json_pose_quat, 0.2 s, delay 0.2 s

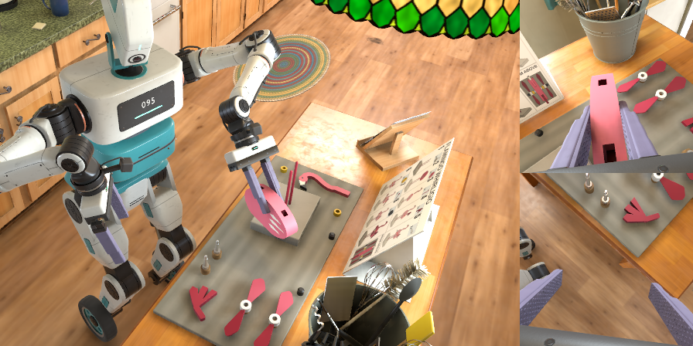R 444 -325 198, 17 20 -97, 76 -65 0, 128. L 633 1 214, 70 -12 -71, -18 -98 0, 36. Base. Camera 1179 -774 1148, -46 60 -66, 74 67 9
{"right": {"position": [0.444, -0.325, 0.198], "rotation": [0.056, -0.899, -0.417, -0.119], "gripper": 0.128}, "left": {"position": [0.633, 0.001, 0.214], "rotation": [0.033, 0.920, -0.085, 0.382], "gripper": 0.036}, "base": [0.000, 0.000, 0.000]}

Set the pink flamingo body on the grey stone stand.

{"left": {"position": [0.610, 0.065, 0.285], "rotation": [0.126, 0.869, -0.317, 0.358], "gripper": 0.000}}
